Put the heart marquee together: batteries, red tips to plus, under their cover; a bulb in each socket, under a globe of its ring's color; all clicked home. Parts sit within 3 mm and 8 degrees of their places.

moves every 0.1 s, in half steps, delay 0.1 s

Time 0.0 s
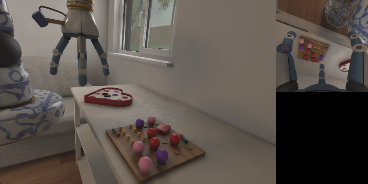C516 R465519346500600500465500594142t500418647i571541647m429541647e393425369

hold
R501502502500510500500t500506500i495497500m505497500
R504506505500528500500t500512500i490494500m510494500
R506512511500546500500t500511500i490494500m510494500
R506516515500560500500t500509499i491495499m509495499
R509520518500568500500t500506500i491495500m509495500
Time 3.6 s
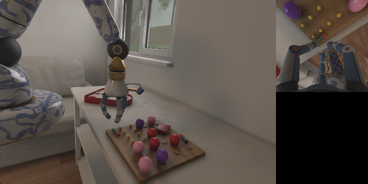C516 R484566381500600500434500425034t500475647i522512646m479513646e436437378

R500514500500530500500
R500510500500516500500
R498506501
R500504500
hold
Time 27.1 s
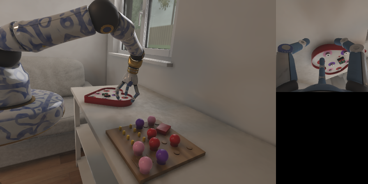C516 R493568447484598512419480556076t500454646i540523646m460523646e471476369

R564500415494564495500
R564500415492566496500e488476459
R563500414492566496500e488480467
R564500415490564497500e489484476
R565500417490564497500e491488482
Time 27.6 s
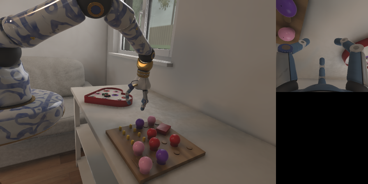C516 R509568426495599512461487591076t500454646i540523646m460523646e468470360

R564500415490566497500e495494486
R564498415490566500500
R564500418491566502500
R558502427491562502500
R546502441491554502500
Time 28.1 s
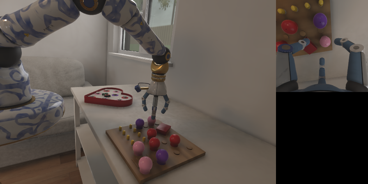C516 R527568402500600505522495597076t500454646i540523646m460523646e467470356

R532504459494538502500
R520506473497522500500
R511506487499510498500
R503506498
hold
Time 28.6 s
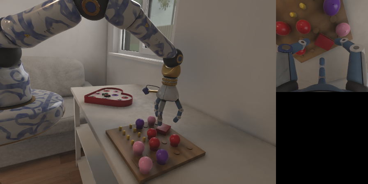C516 R535569392500600500552500586076t500454646i540523646m460523646e469472357

R498502501
hold
R500500500
hold
hold
R499522498t500503500i498499500m502498500
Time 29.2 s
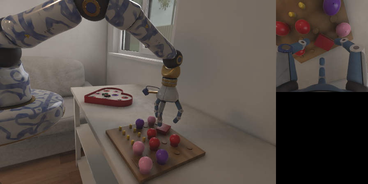C516 R535570392500600500552500586076t500454646i540523646m460523646e469473357

R499542498t500505500i496498500m504497500
R500546500
R500538500t500505500i496498500m504498500
R499526498t500505500i496498500m504498500
R500514500i496498500m504498500
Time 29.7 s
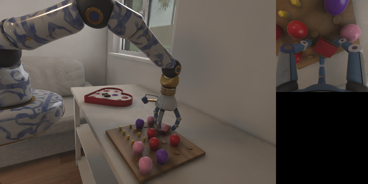C516 R534580392500600500551500586066t500460646i536521646m464521646e471477358

R500506500t500504500i496498500m504498500
Rt500504500i496497500m504498500
Rt500504500i496497500m504498500
Rt500504500i496497500m504498500
Rt500504500i496498500m504498500
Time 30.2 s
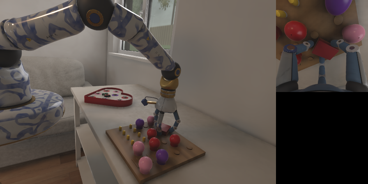C516 R534581392500600500551500586053t500466646i530517646m469518646e472478358

Rt500504500i500501500m499500500
Rt500504500m499501500
Rt500504500
Rt500504500
Rt500504500
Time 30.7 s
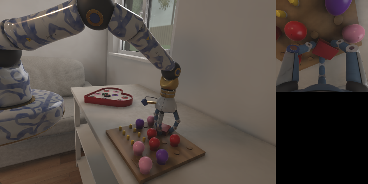C516 R534581392500600500551500586050t500473646i531518647m469518647e472478358

Rt500504500
R500496500t500504500
R500488500t500505500
R498476501t500505500
R498458504500494500500t500505500
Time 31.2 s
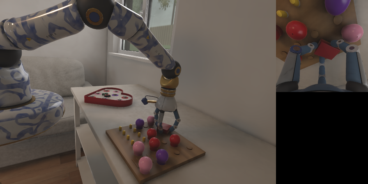C516 R534578392500600500551500586045t500479646i531518647m469518647e471477358

R491444512500488500500t500505500e488474494
R471448534498482501500t500505500
R448462561498476501500t500505500
R435480577500474500500t500505500
R432492580501476502500t500505500
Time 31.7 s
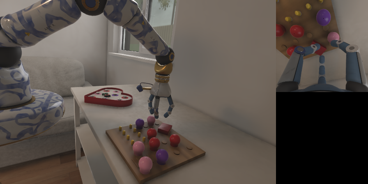C516 R525567404501600500535500594040t500487647i530518647m469518647e467467361

R434498579501476502500t500505500
R433500581501474502500t500505500e494486532
R432500583500474500500t500505500e495490534
R432500580500476500500t500501500i499499500m501499500
R432500580500476500500t500505497i491494498m509495498
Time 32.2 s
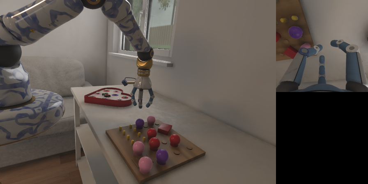C516 R507567426501600500513500599035t500494647i530518647m469518647e464463370

R433498581501476502500t500502500i498499500m502499500
R433500581501476502500i496498500m504498500
R432500580501474502500i497498501m503498501
R432500580500474500500e496508548
R432500580500476500500i496498500m504498500
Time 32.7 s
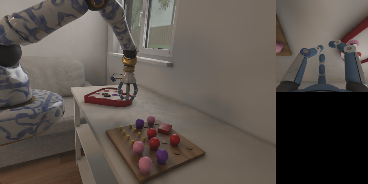C516 R490567446500600500491500600025t500496647i525514647m475515647e462462381

R432498580501476502500i495497500m505497500
R432498580501476502500
R432500580500476500500i496497500m504497500
R435500580500476500500i495497500m505497500
R435500580500474500500m505497500e488524558
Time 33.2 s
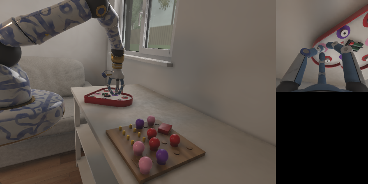C516 R472567468500600499469500595016t500496647i519511647m480511647e460465397

R434500579502474499500i495498500m505497500
R441504568503478500500i495497500m505497500
R453508554501480502500i495497500m505497500
R470512537500484500500i495497500m505497500
R483514520502492499500i495497500m505497500
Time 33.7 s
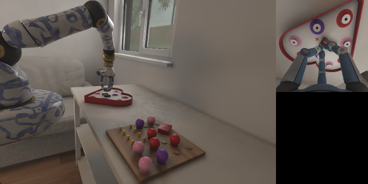C516 R457569486500600499449500586005t500496647i512507647m488507647e455471412

R493512508i495497500m505497500
R498508501i494497499m506497499
Ri494497499m506497499
R502502499t500504498i494497497m506497497
Ri494496496m506497496
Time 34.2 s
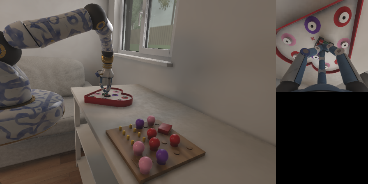C516 R456571488500600500447500585000t500494647i508505648m492504648e454473415

Rt500505498m506497496
hold
hold
R508490491500504500500t500501499i497498498m502498498
R517484480500512500500t500485501i510506500m489506500
R532484462500518500500t500472500i524514500m476514500
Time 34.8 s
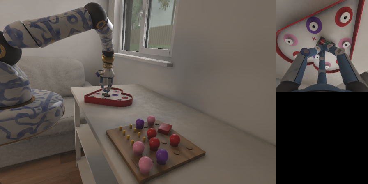C516 R457570487500600500450500586000t500494647i508505647m492505647e455472414

R545490447498522501500t500469500i528516500m473516500
R557496433498524501500t500476499e524484445
R564498425500524500500t500487499i511506499
R569498422500522500500
R571498421500522500500
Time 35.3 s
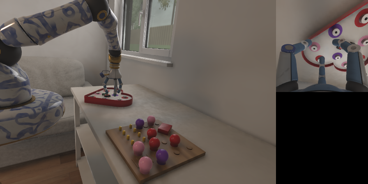C516 R471568470500600500469500595066t500459647i536520647m465521647e459467401

R568500420500524500500
R568500420498524501500
R569500422498524501500e514498445
R569500422500524500500e511500444
R568500420499522498500e509500448
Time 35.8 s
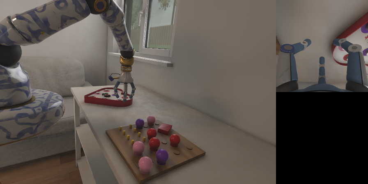C516 R490568448499600500491500600068t500458647i536521647m464521647e463463385

R568500420499522498500
R569500422500524500500
R569500422500524500500
R568500420500524500500
R568500420499522498500
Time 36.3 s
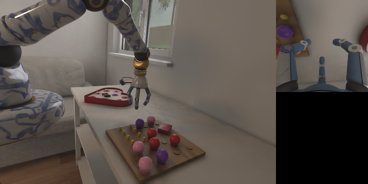C516 R508568426500600501513499599068t500458647i536521647m464521647e465464372

R569500422497522500500
R569498422498524501500e511522464
R569500422500524500500e511524464
R566500421499524498500e510524470
R557502433499522498500
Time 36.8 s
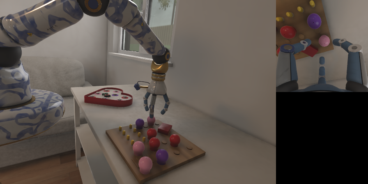C516 R527568404499600500534500594068t500458647i536521647m464521647e468469362

R547502446499518498500
R533504461500514500500
R522506476500508500500
R512506489499504498500
R503504498
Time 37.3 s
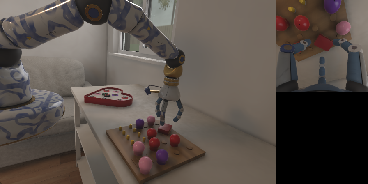C516 R537570393499600500547500588068t500458647i536521647m464521647e471475358

R498504501
hold
hold
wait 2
R499518498t500505500i496498500m505497500
R499536498
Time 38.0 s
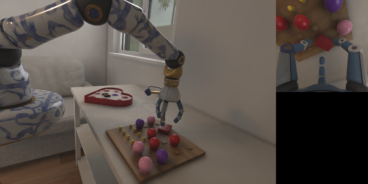C516 R537570393500600500547500588068t500458647i536521647m464521647e471475358

R500540500t500505500i496498500
R500534500t500505500i495497500m505497500
R500524500t500505500m505497500
R500518500t500505500i495497500m505497500
R500512500t500505500i499500500m501500500
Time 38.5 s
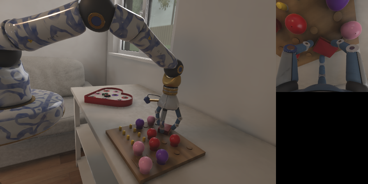C516 R537579393500600500547500588053t500466647i531518647m470517647e472480359

Rt500505500
R499504498t500505500i500501500
Rt500505500
R500500500t500501500i499500500m502499500
Rt500505498i491495497m509494497
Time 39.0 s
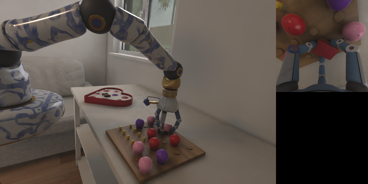C516 R536581393500600500547500588049t500473647i531518647m470517647e473480359

Rt500510496i483490494m517490494
Rt500515493i478488491m521488490
Ri480489492m521489491
Rt500514494
Rt500513495i480490492m520490492
hold
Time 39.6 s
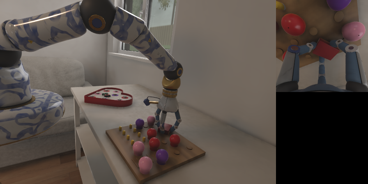C516 R537581393500600500547500588044t500475646i529516646m472515646e473480359

hold
R500488500
R500476500500498500500
R497456502500494500500
R490444510500488500500
R469448535500482500500e483462500
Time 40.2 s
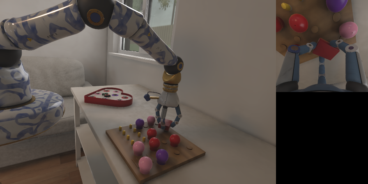C516 R536574393500600500544500590044t500475646i529516646m472515646e472477359

R446462562500478500500
R435478577501476502500
R431492581501476502500
R432500580500478500500
R432500580500478500500
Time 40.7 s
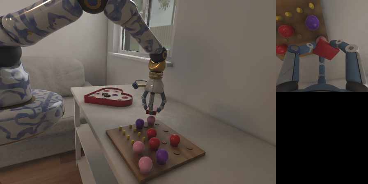C516 R519567413501600500522500597044t500475646i529516646m472515646e466466365

R429500579500476503500e494490532
R429498579501476502500i479491492m520491492e495494534
R432500580501476502500e494494539
R432498580500476500500e493494545
R432498580500478500500
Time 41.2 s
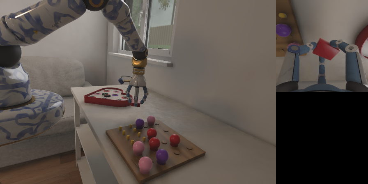C516 R501567435500600500500500600044t500475646i529516646m472515646e464463375

R432500580501478502500
R432500580501476502500
R432500580500476500500
R429498579500476500500
R431498578501478502500e492514553
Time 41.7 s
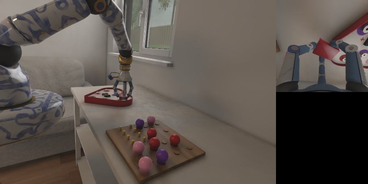C516 R484567455500600499480501598044t500475646i529516646m472515646e462463387

R432500580501478502500e492518553
R432500580500476500500m521492492e487518557
R431498581502476499500
R434500576503478500500
R443504567500478500500
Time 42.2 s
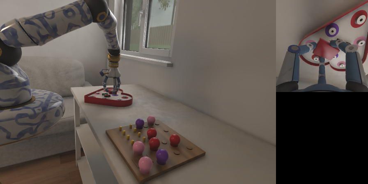C516 R466567477500600500459500591044t500475646i529516646m473516646e458468403

R453510554500480500500
R469512535502486499500
R481514519503492500500
R493512508
R500508503
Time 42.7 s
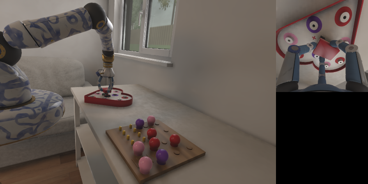C516 R456570488500600500447500585044t500475646i529516646m473516646e454473414

R500504500500500500500
hold
hold
R502500499
hold
R500500500i478491492
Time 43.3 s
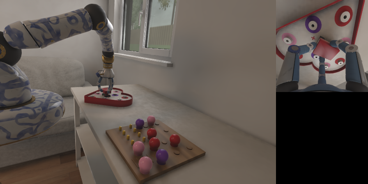C516 R456571488500600500447500585044t500475646i529516646m473516646e454473415

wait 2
R499506498
R500514497
R502514499500502500500
R500510500
R500510500
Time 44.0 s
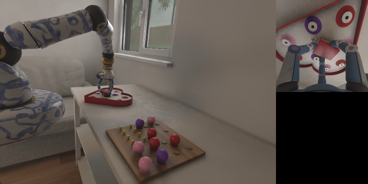C516 R457574488500600500448500585044t500475646i529517646m473516646e455475415

R500512500
hold
Rt500511496i478491492m522491491
hold
hold
R500502497
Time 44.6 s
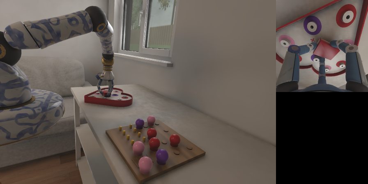C516 R456575488500600500448500585044t500476645i529517646m473517646e455475416

R502500496
R502500496
hold
R502502499
R500502500
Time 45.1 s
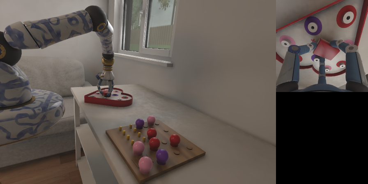C516 R457575488500600500448500585044t500476645i529517646m472517646e455475415

R498504501
R498504501
hold
R500500500
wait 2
R500508500t500517493i469486485m531486485e507512500
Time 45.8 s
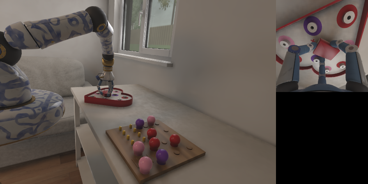C516 R457576488500600500448500585044t500476645i529517646m472517646e455475416

R500518500t500521490i465484481m535484481e507514500
R500520500i464483480m535484480
R499520498t500521490m535484481
R499524498
R499526498t500523488i468481483m532481482
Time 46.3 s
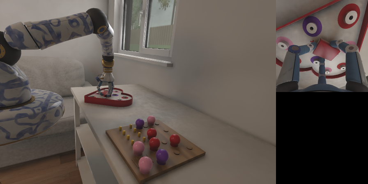C516 R457578488500600501448499585042t500477645i528516645m473516646e456477416

R499526498
hold
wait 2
R500510500t500519492i471485487m529484486
R498498501t500517493i474486489m526486488
R498496501t500515494i476487490m524487490
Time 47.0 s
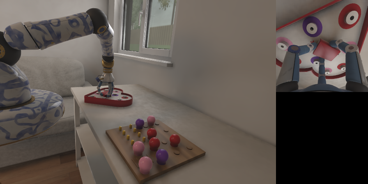C516 R457578488500600501448499585042t500477644i529515645m473515645e456477416

R500494500i477488490m523488490
Rt500514494i478489491m522488491
Rm521489491
Ri479490492
Rt500513495m520489492
R500496500t500510496i484492494m515492494
R500498500t500503499i494497499m505497499
R500500500t500499500i501500500m499500500
R500498500t500499500i501501500m499501500
R500494500t500499500i501501500m499501500
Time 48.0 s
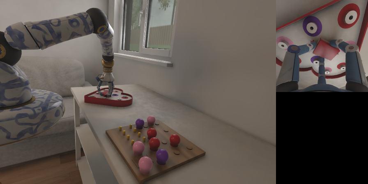C516 R457577488500600500448500585046t500474646i531515646m471515646e456477416

R500482500t500498500i501501500m499501500
R500468500t500492500i504503500m496503500
R499460498t500486500i508507500m493505500
R499460498t500488501i506505500m495504500
R500474500i502503500
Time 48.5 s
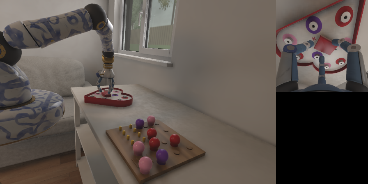C516 R457570488500600500448500585062t500463646i536520647m466519647e455473414

Ri499500500m499501500
Rt500499500i498499500
Rt500499500
R500500497500498500500t500503500i498499500m502499500
R507498485500496500500t500509500i493496500m507496500
R513496471500494500500t500512500i490494500m510494500
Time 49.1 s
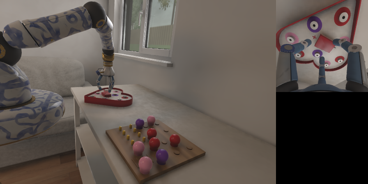C516 R457568488500600500448500585066t500459647i536521647m465520646e454472414

R522496452500492500500t500512500i489494500m510494500e519486459
R530498436500490500500t500505500i490494500m509495500
R539498422500488500500t500505500i495497500m504498500
R544500411500488500500i496498500m504498500
R546500407500488500500t500505498i495497498m505497498
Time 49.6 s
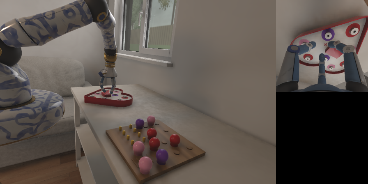C516 R463567473500600500441500581038t500473647i523513647m477513647e459467401

R546500407498490501500t500501500i498499500m502499500e516482424
R544500405497490500500t500504499i495497498m505497498e513486423
R544500405497488500500t500508498i490494496m509495496
R544498408500488500500t500499501i501501501m499501501
R546500407500488500500m496502502
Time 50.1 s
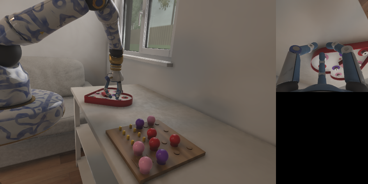C516 R475567448500600500432500574024t500479645i517510645m483510645e462461380

R546500407497490500500
R546500407497490500500t500498500e498498430
R546500407500488500500
R546500407500488500500
R543500406497488500500
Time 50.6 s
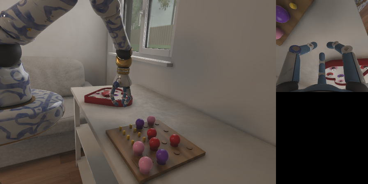C516 R489567420500600501424499565032t500476646i520512647m479512646e461459356

R542500409497490500500
R539502419499490498500
R531502435500490500500e493512453
R522504456500494500500e498514467
R514506472499496498500
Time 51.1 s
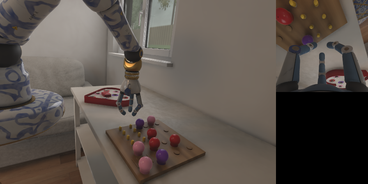C516 R498568399500600500418499558032t500476646i520512647m479512646e458460344

R508506487
R502506496
R500504500
hold
R500500500
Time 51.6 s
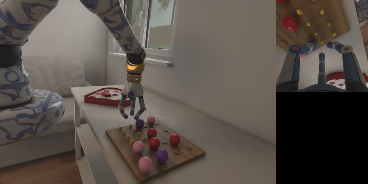C516 R500569395500600500417500556032t500476646i520512647m479512646e458462342

hold
hold
R500522500t500504500i495497500m504498500
R501546502500502500500
R501550502t500504500i495497500m504498500
R498542501t500504500i495497499m504498500
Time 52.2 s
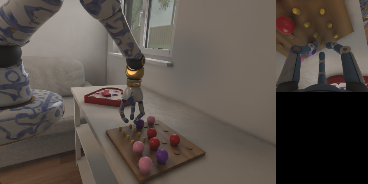C516 R500577396500600500418500557023t500480646i516510647m483510646e462465343

R498526501t500504500i495497500m504498500
R501512502t500504500i495497500m504498500
R502504499t500504500i496497500m504497500
Rt500504500i495497500m504497500
Rt500504500i495497500m504497500
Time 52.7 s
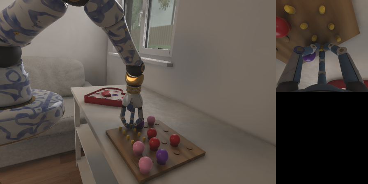C516 R500581396500600500418500557011t500485646i510506647m488507647e463467344

Rt500499500i499500500m505498500
Rt500502499i496497497m503498498
Rt500507497i490494494m508495495
Rt500510495i487493492m510494493
Rt500509496i488493493m510495494
